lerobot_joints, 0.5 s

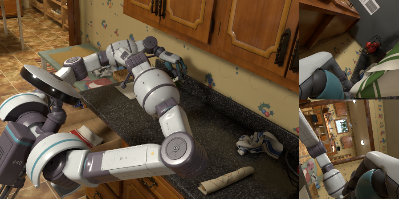R joints -13 126 91 127 106 -26 -19, 549 38 1337, 67 46 -58, -23 87 43, 0, tips 14 55 152, 30 59 154, 6 68 156. L joints -49 142 102 64 134 -56 -58, 956 121 1146, 29 -43 -86, -22 84 -49, 0, tips 19 -51 153, 30 -62 155, 6 -60 153. Torso joints 302. Base. Camera -305 -1171 1957, 55 68 -47, 79 -60 6
{"right_j1.pos": -12.6, "right_j2.pos": 125.6, "right_j3.pos": 90.8, "right_j4.pos": 127.1, "right_j5.pos": 105.6, "right_j6.pos": -26.4, "right_j7.pos": -19.3, "right_grip.pos": 0, "right_thumb_x.pos": 14.3, "right_thumb_y.pos": 54.6, "right_thumb_z.pos": 152.1, "right_index_x.pos": 30.0, "right_index_y.pos": 58.7, "right_index_z.pos": 153.6, "right_middle_x.pos": 5.6, "right_middle_y.pos": 68.2, "right_middle_z.pos": 156.2, "left_j1.pos": -48.7, "left_j2.pos": 142.1, "left_j3.pos": 102.2, "left_j4.pos": 64.3, "left_j5.pos": 133.6, "left_j6.pos": -55.6, "left_j7.pos": -57.7, "left_grip.pos": 0, "left_thumb_x.pos": 18.7, "left_thumb_y.pos": -51.4, "left_thumb_z.pos": 152.5, "left_index_x.pos": 29.7, "left_index_y.pos": -62.1, "left_index_z.pos": 154.8, "left_middle_x.pos": 6.3, "left_middle_y.pos": -59.8, "left_middle_z.pos": 152.7, "t1.pos": 301.9, "forward.pos": 0.0, "left.pos": 0.0, "turn_left.pos": 0.0}

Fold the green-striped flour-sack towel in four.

{"right_j1.pos": -12.5, "right_j2.pos": 125.6, "right_j3.pos": 90.8, "right_j4.pos": 127.1, "right_j5.pos": 105.5, "right_j6.pos": -26.5, "right_j7.pos": -19.3, "right_grip.pos": 0, "right_thumb_x.pos": 25.7, "right_thumb_y.pos": 86.5, "right_thumb_z.pos": 137.4, "right_index_x.pos": 28.2, "right_index_y.pos": 38.9, "right_index_z.pos": 143.6, "right_middle_x.pos": 6.5, "right_middle_y.pos": 53.4, "right_middle_z.pos": 148.8, "left_j1.pos": -48.7, "left_j2.pos": 142.0, "left_j3.pos": 102.2, "left_j4.pos": 64.3, "left_j5.pos": 133.6, "left_j6.pos": -55.7, "left_j7.pos": -57.8, "left_grip.pos": 0, "left_thumb_x.pos": 25.2, "left_thumb_y.pos": -83.1, "left_thumb_z.pos": 138.0, "left_index_x.pos": 28.7, "left_index_y.pos": -38.6, "left_index_z.pos": 143.6, "left_middle_x.pos": 7.0, "left_middle_y.pos": -52.0, "left_middle_z.pos": 148.2, "t1.pos": 301.9, "forward.pos": 0.1, "left.pos": -0.1, "turn_left.pos": 0.0}
